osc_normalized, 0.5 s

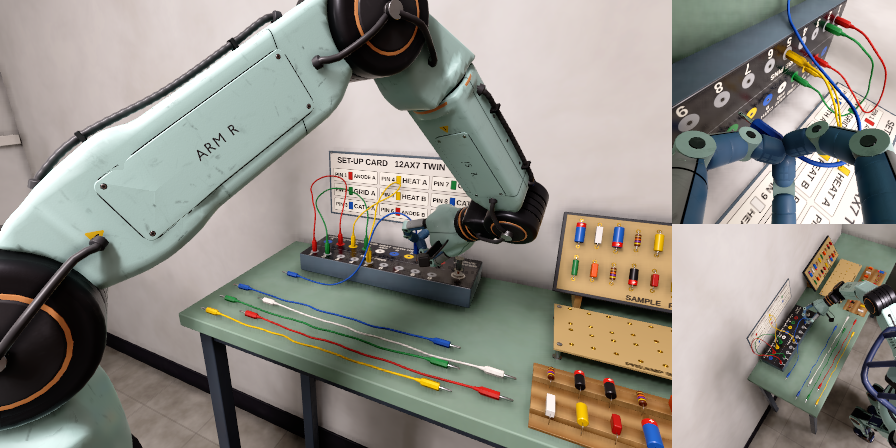R 588 1 130, 35 80 -48, 25 42 87, 0, tips 0 -7 130, 10 2 133, -6 3 133. Base. Camera -66 -344 428, 71 61 -34, 64 -76 -3

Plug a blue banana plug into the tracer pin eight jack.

[0.013, 0.000, -0.087, 0.012, 0.045, -0.036, 1.00, 0.000, 0.000, 0.000, 0.000, 0.000, 0.000, 0.000, 0.000, 0.000, 0.000, 0.000, 0.000]
